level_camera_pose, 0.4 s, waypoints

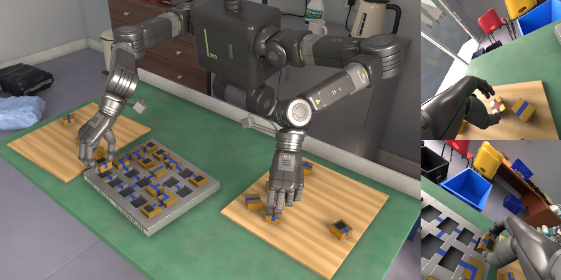R -294 637 826, 0 100 0, -71 0 -70, 31, tips 15 23 124, 24 69 126, 6 69 126, -10 43 56, -22 42 51. L 156 648 672, 0 100 0, 20 0 98, 41, tips 15 -19 125, 24 -75 126, 6 -75 125, -10 -40 66, -21 -39 59. Base. Camera 704, 0 57 82, 100 0 0
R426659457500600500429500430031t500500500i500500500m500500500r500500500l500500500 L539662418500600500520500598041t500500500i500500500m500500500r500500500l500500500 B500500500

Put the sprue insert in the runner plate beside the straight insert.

R426663456500600500429500430016t502519495i498489497m499490496 L539666418500600500521500598044t500502500i500498500m500498500 B500501500
